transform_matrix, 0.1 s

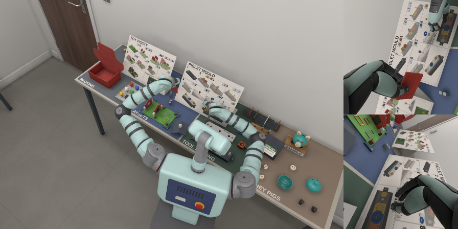R 614 52 127, 38 -19 -90, 60 79 9, 14, tips 13 26 105, 17 53 105, 3 53 106. L 590 289 275, 30 29 -91, -84 53 -11, 0, tips 12 -33 104, 17 -45 105, 3 -45 105. Base. Camera -448 -35 1420, 58 18 -80, 33 -94 2
right matrix: -0.700 0.603 0.383 0.614 0.577 0.793 -0.193 0.052 -0.420 0.086 -0.903 0.127; gripper: 0.014; thumb: 0.013 0.026 0.105; index: 0.017 0.053 0.105; middle: 0.003 0.053 0.106
left matrix: -0.449 -0.842 0.298 0.590 -0.797 0.528 0.292 0.289 -0.403 -0.106 -0.909 0.275; gripper: 0.000; thumb: 0.012 -0.033 0.104; index: 0.017 -0.045 0.105; middle: 0.003 -0.045 0.105
base: 0.000 0.000 0.000

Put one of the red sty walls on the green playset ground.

right matrix: -0.700 0.603 0.383 0.614 0.578 0.793 -0.192 0.052 -0.419 0.086 -0.904 0.127; thumb: 0.012 0.026 0.105
left matrix: -0.450 -0.842 0.297 0.591 -0.797 0.528 0.292 0.290 -0.403 -0.105 -0.909 0.274; thumb: 0.014 -0.049 0.097; index: 0.017 -0.035 0.101; middle: 0.003 -0.039 0.102
base: 0.004 0.018 0.100
